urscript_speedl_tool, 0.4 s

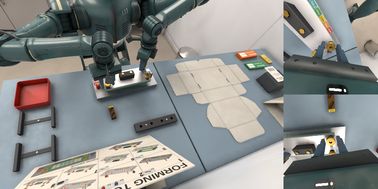R -71 504 372, 2 100 2, -87 3 -49, 36. L 87 504 504, 0 100 0, 39 0 92, 36. Base. Camera 1440, 13 83 54, 99 -16 0

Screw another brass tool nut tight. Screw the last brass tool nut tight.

speedl(in_tool([-0.001, -0.001, 0.001, -0.01, 0.01, -1.82]), a=5) # right
rq_move(220) # right
speedl(in_tool([0.000, 0.000, 0.000, 0.00, -0.01, -1.83]), a=5) # left
rq_move(220) # left
set_base([0.000, 0.000, 0.000])
